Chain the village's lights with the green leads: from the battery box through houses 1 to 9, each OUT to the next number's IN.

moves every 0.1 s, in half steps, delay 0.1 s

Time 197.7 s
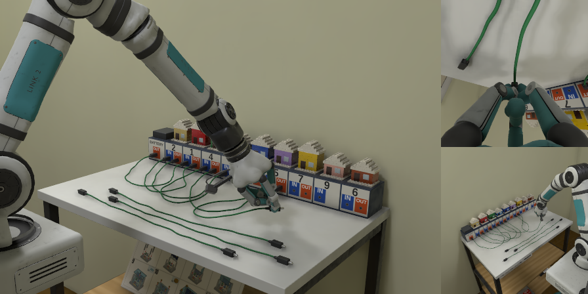C516 R536619534553584511554456572017t500514625i486508607m509507644r516481581l491494643e438501483

R552498510500474498500
R547498509500476498500
R545498509502478498500
R543500509502478498500
R545500509500476500500
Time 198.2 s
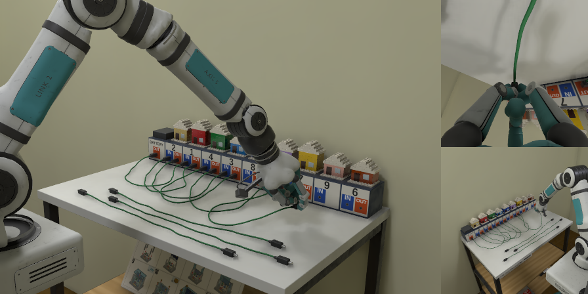C516 R550619537550583523537455581017t500514626i486508607m509507644r516481581l491494643e447506484

R548498511500474500500
R556498514502470498500
R562500515502466498500
R567510520502464498500
R567518524502464498500
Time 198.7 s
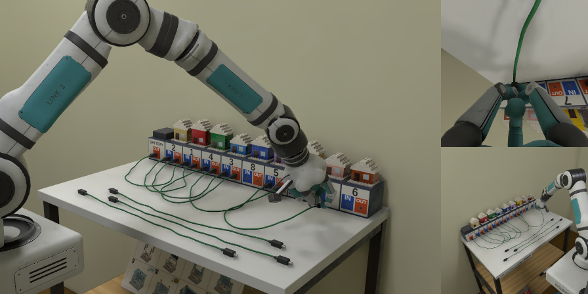C516 R565619541542583536514455588017t500514626i486508607m509507644r516481581l491494643e460515484

R551522524500468498500
R532520518500476498500
R513512511
hold
hold
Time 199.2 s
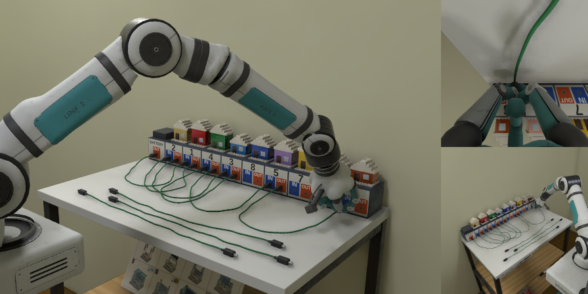C516 R575625546534583544495455589017t500514625i486508607m509507644r516481581l491494643e469525486

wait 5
R498496500
hold
hold
hold
R503496508
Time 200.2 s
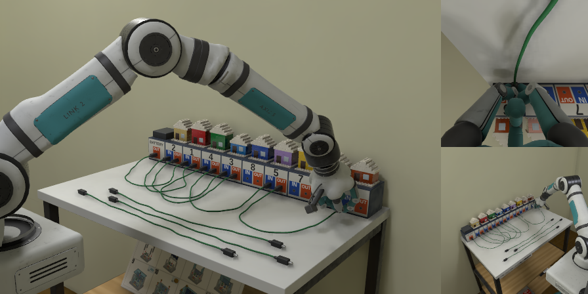C516 R575624546535583544495454589017t500514626i486508607m509507644r516481581l491494643e469525486

R508496515
R508496515
R507496511502498500500
R507496509
R509498509
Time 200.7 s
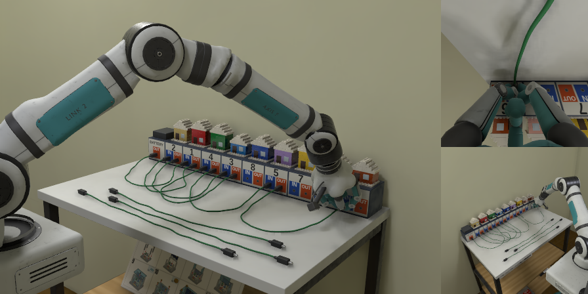C516 R577624550535582545494454589017t500514626i486508607m509507644r516481581l491494643e470527487

R507500509
R507498511
R507498511
R507500511
R507500511
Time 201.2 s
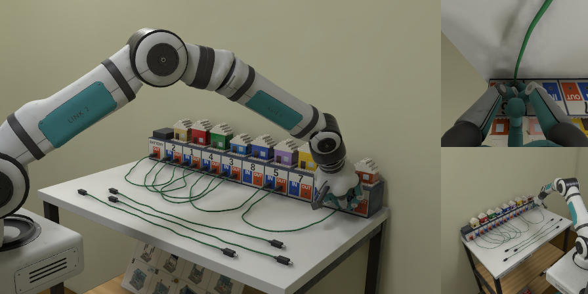C516 R579624551534582545494454589017t500514625i486508607m510505643r516481581l492492642e471529488

hold
R500500502
R496500498
R496500498
hold
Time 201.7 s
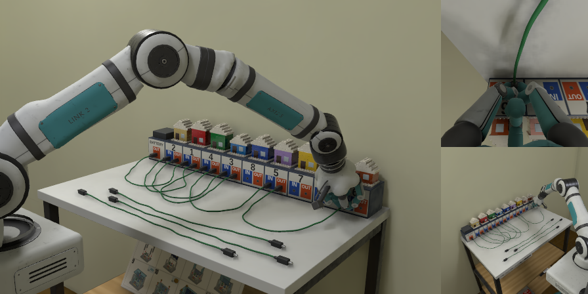C516 R579624552534582545494454589017t500514626i486508607m510504642r516481581l493491642e471529488

hold
hold
Rt500514477m506508500l490497500
hold
Rt500514476m506509500l490496500
Rt500514475m505509501l489497502
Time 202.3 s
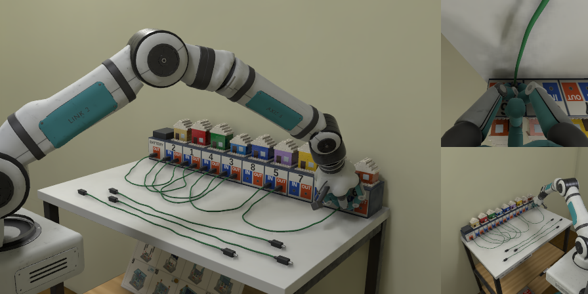C516 R579624552534582545494454588020t500514626i486508607m513509642r516481581l488491641e471529489

Rt500514474m499504503l496502504
Rm496501503l500505503
Rt500514477m495498503l503505503
hold
Rt500514476m498499501l502502501
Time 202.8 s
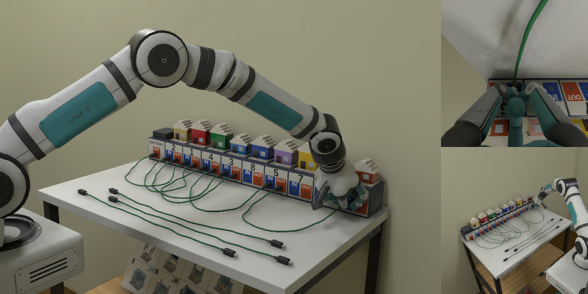C516 R579624552534582545494454588023t500514625i486508607m513516645r516481581l481492645e471529489

hold
Rt500514475
Rt500514474
R498498498498500500500
R491498491496500502500t500514476
R484500482493500505500
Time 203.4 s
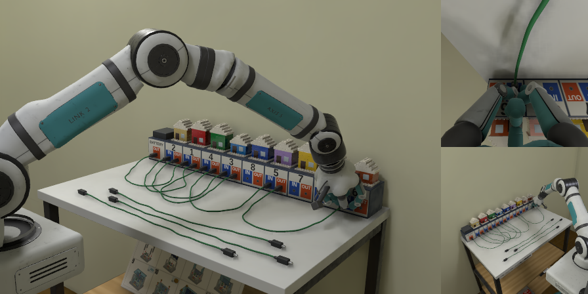C516 R578624551534583544495455589022t500514625i486508607m511515646r516481581l483494646e471529488

R481500478
R484500480
R488500487t500514475
Rt500514474
hold
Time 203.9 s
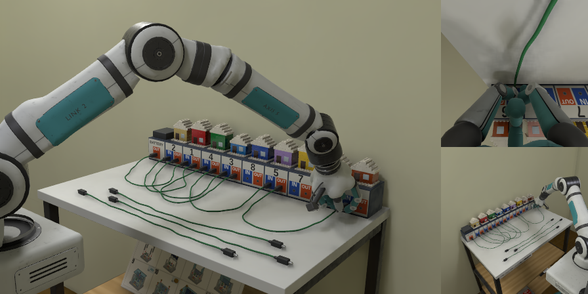C516 R575625547533585542495457590022t500514626i486508607m511515646r516481581l483494646e470526487

Rt500514476
Rm493492499l510503499
Rm492490498l512504498
Rm492489496l513504496
Rt500514475m494491496l513505494
Rt500514474m490487492l516507491
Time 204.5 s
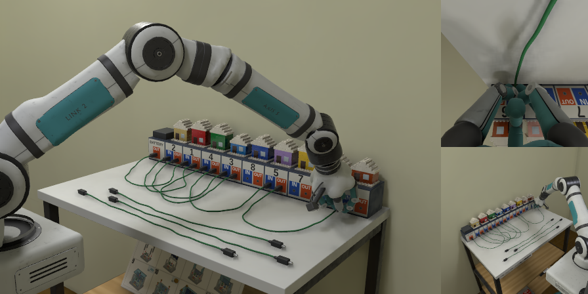C516 R575625547533585542495457590016t500514626i486508607m506508646r516481581l491496646e470526487

Rm488486490l516508489
Rt500514477m486485487l518510487
Rm484485485l518512485
Rt500514476m483486485l518514485
Rm482486485l517515485
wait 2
R502496502
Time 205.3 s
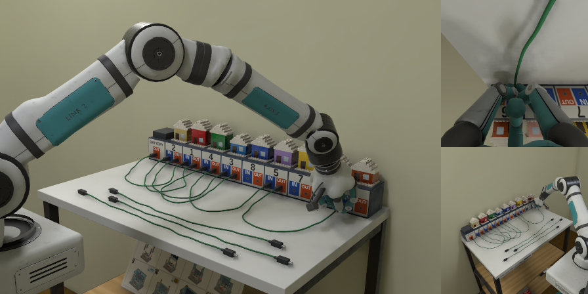C516 R575625547533585542495457590015t500514626i486508607m505506646r516481581l493497646e470526487

R504494504
R507494507
R510494513
R512496515
R512496517t500514475m490497494l505509495
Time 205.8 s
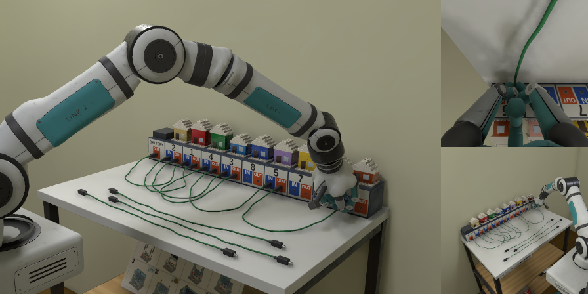C516 R577624548532585542495457590015t500514626i486508607m508503645r516481581l495494645e471528488

R512496519t500514474m485498492l507514493
R512492519m480499490l508519490
R510492515t500514477m478496488l510520489
Rm476493486l511520488
R505492507t500514476l513520486
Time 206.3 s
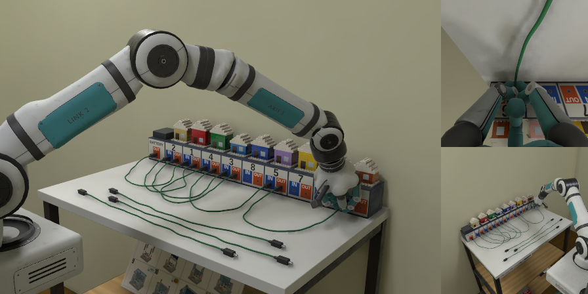C516 R578625550532585541496458591016t500514626i486508607m511501644r516481581l498491643e472530489

R500494502
R496496496
R493496493
R496496496
hold
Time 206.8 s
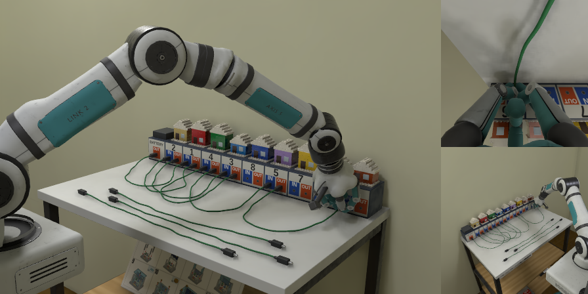C516 R576625549532585542495457590015t500514625i486508607m507505645r516481581l494495644e471528488

hold
Rm507508501l490496501
hold
Rt500514475m507508501l490496501
Rt500514474m506509500l489496500
R496498498m501504500l495500501
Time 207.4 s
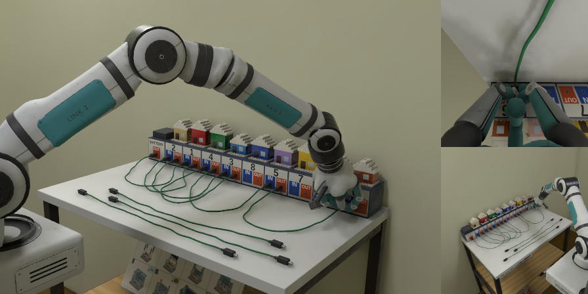C516 R577624549533585542495457590021t500514626i486508607m513512645r516481581l485492645e470528488

Rt500514477m498502501l498502502
Rl501503502
Rt500514476m498499501l502502501
hold
Rt500514475m499499500
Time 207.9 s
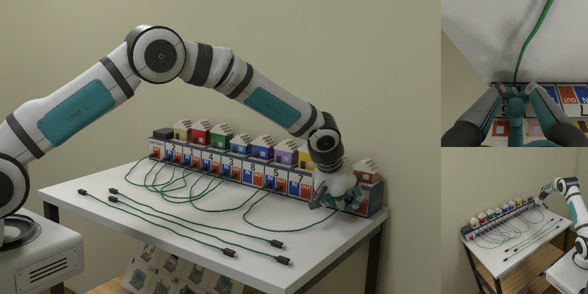C516 R576624549533585542495457590022t500514626i486508607m511515646r516481581l482494647e470528488

Rt500514474
hold
R498496496t500514476
R488484485
R474472471500504500500
R455468457500520500500
R442476450500536500500t500514475
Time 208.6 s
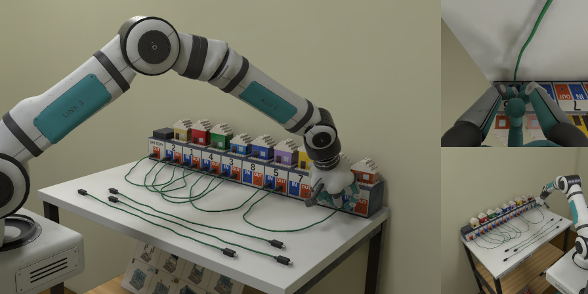C516 R573621544534585541498457590022t500514626i486508607m511515646r516481581l482494647e468524486

R443486458500544500500t500514474
R450494466500544502500
R459498473498542502500t500514476
R463498474498538500500
R465500478500534500500
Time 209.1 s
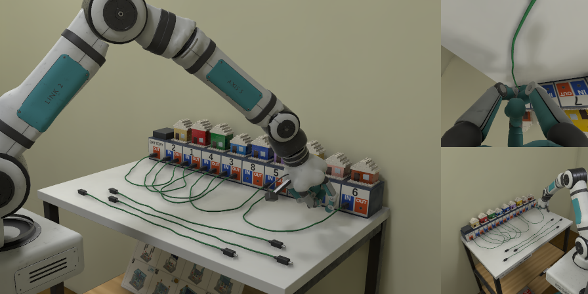C516 R560619534546585525532457584022t500514626i486508607m511515646r516481581l482494647e454510483

R467500478500532500500
R469498477500532500500t500514475
R469498477500534500500t500514474
R467498476500538500500
R463498474500540500500t500514476
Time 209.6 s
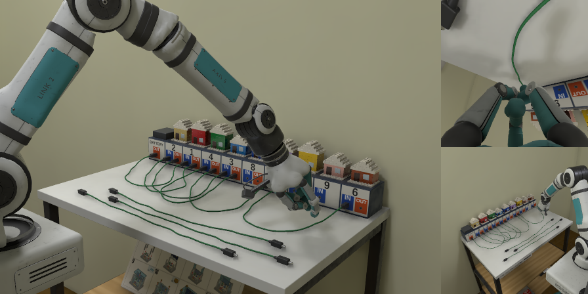C516 R552619528552585510556457571022t500514625i486508607m511515646r516481581l482494647e447505483

R456498469500548500500
R449498464500556502500
R445498458500562500500
R443498456500564500500t500514475
R445498460500562500500t500514474
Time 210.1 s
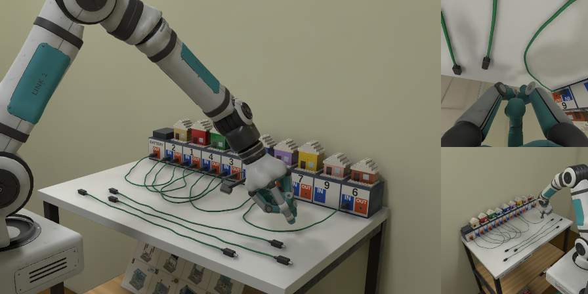C516 R539619518551585485582457536022t500514626i486508607m511515646r516481581l482494647e440502484

R453498463500554502500
R466500472500540502500t500514476
R478500480500528500500
R489500491498514500500
R496498496
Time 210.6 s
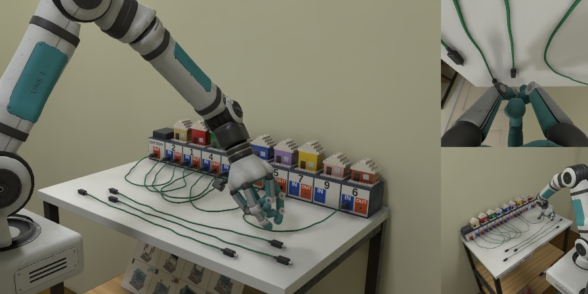C516 R529619510541585467590457503022t500514626i486508607m511515646r516481581l482494647e438502485

Rt500514475
Rt500514474
hold
Rt500514476
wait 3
Rt500514475
R500500498t500514474
hold
Rt500514476
hold
hold
R502520496
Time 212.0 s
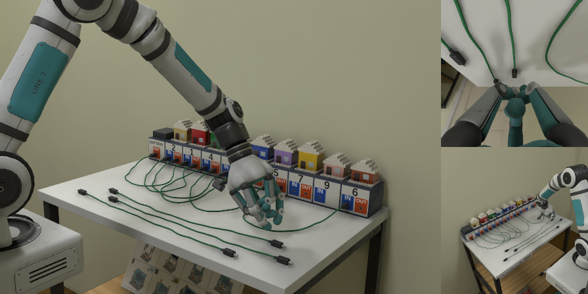C516 R529619510541585466590457503022t500514626i486508607m511515646r516481581l482494647e438502485

R505540493t500514475
R509546491t500514474
R511536491
R507520493t500514476
R502506496
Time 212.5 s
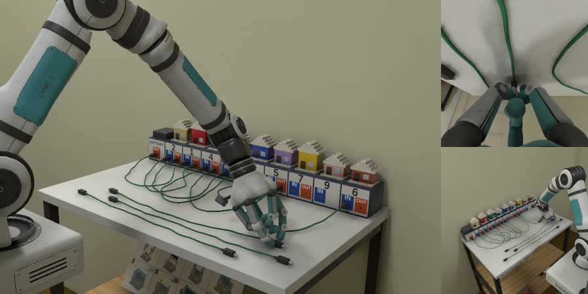C516 R531628509541585466590457503022t500514625i486508607m511515646r516481581l482494647e443505488

R498498498502500500500
hold
Rt500514475
Rt500514474
hold
Rt500514476
Rm493491499l509503499
Rm487483487l520507487
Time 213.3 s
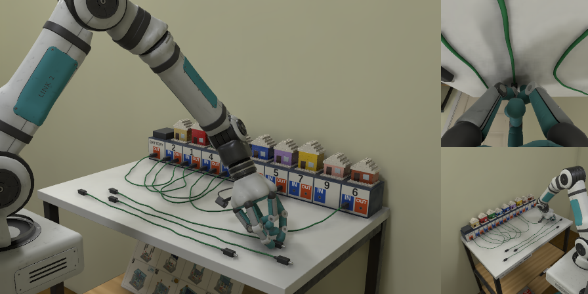C516 R531628509541585467590457502022t500514625i486508607m511515646r516481581l482494647e444505488

Rm487483487l520507487
Rt500514475m487484486l520508486
Rt500514474m484486485l518511485
Rm483488485l518512485
Rt500514476
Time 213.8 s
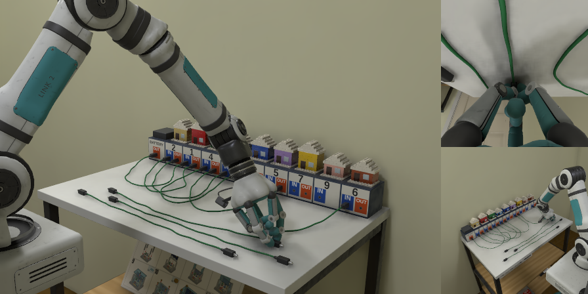C516 R531628509541585467590457502016t500514625i486508607m509506643r516481581l490494644e444505488

hold
hold
hold
R500480498500494500500
R500460498500484500500
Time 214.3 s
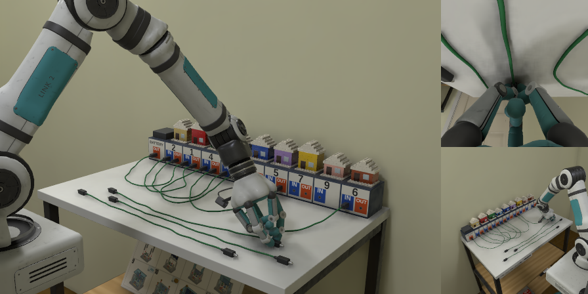C516 R531627509542585467590457504016t500514626i486508607m508506643r516481581l490494644e443504487

R508450501500468500500
R521454510500452498500
R547470525500442498500
R569488538500436498500
R576500543500438498500
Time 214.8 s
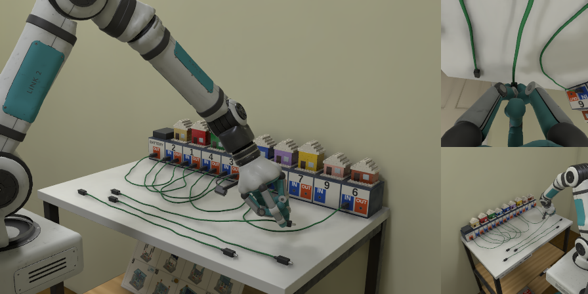C516 R541618515552584488579457542017t500514626i486508607m508506643r516481581l490494644e440501482

R569500540500444498500
R558498533500452498500
R549498526502458498500
R543498521502464498500
R539500520500468498500
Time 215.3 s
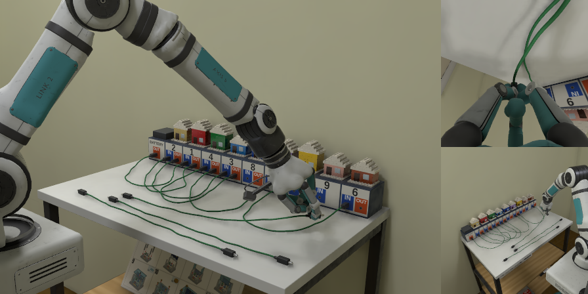C516 R556619524553584511554456571017t500514625i486508607m508506643r516481581l490494644e448506482

R537498520500470498500
R537498520500470500500
R539498520502470500500
R539500522502468498500
R543500525502464498500
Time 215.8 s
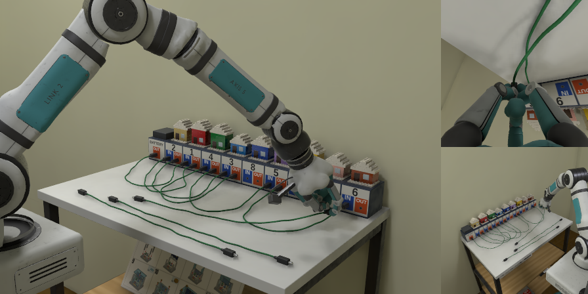C516 R567619530549583526533455583016t500514625i486508607m508506643r516481581l490494644e456511482

R550500528502460498500
R554508532502456498500
R552518532500456498500
R541522525500464498500
R528520519502474498500
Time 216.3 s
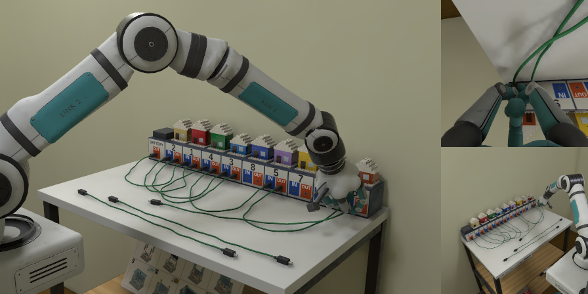C516 R579622538538583541503455589016t500514626i486508607m508506643r516481581l490494644e468522483

R513510509
R502502502500496500500
hold
hold
hold
R503496508
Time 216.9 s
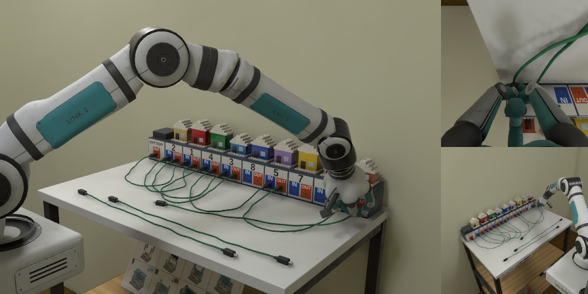C516 R582624540534583544495455589017t500514626i486508607m508506643r516481581l490494644e473528484

R508494515502500498500
R508496515
R507498511
R507498509
R507496511
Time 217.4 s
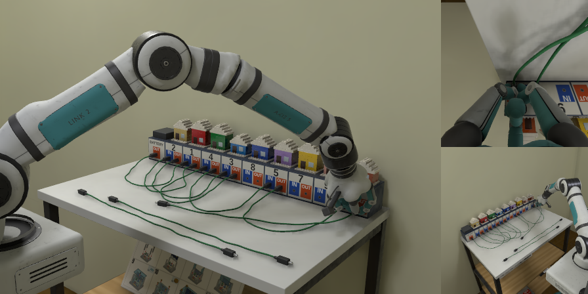C516 R584624543535582545494454589017t500514625i486508607m508506643r516481581l490494644e474531485

R505496511
R505498511
R507500511
R507500511
R505500511
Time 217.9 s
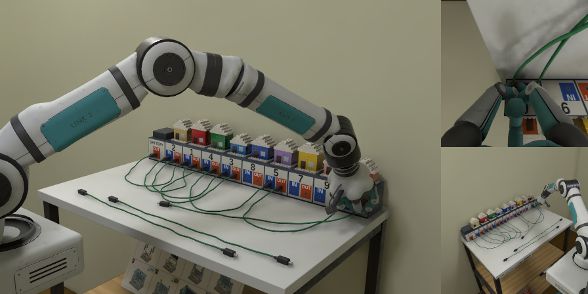C516 R586624545535582545495454589017t500514626i486508607m510504642r516481581l492492643e475534486

R503500508
R500500504
R498500500
R496500500
hold
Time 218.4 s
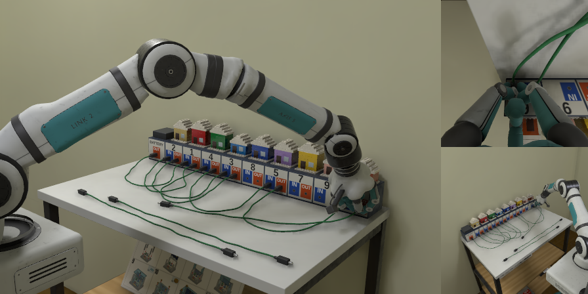C516 R586624546535582545494454589017t500514626i486508607m510503641r516481581l492491643e475534486

hold
Rt500514474m497501497l501504496
Rt500514476m506508500l490497500
Rm506509500
Rm506508499l490496499
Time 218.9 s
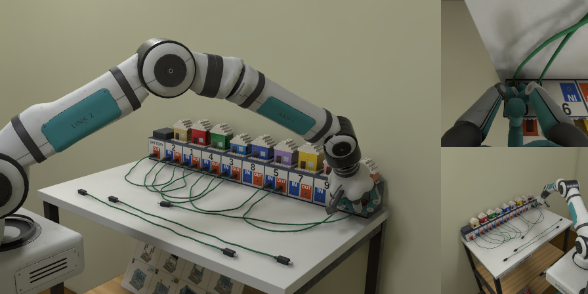C516 R586624546535582545494454589020t500514626i486508607m513509640r516481581l486490642e475534486

R498498498m507509500l493498500
Rt500514475m509511502l498499500
Rt500514474m509511504l501501501
Rm507507506
Rt500514476m503499504
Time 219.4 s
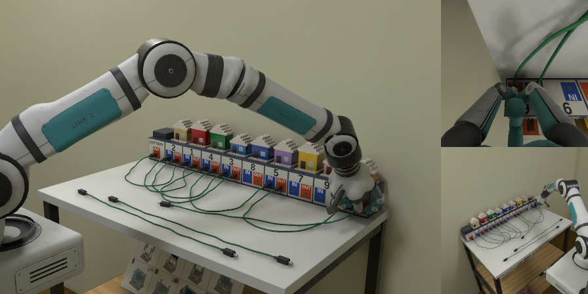C516 R586624546535582545494454589027t500514625i486508607m519518641r516481581l481488642e475534486

Rm498491502
Rm497489501
Rm497488500
R496500498498500500500t500514475m499491499
R491498489496500502500t500514474m501498498
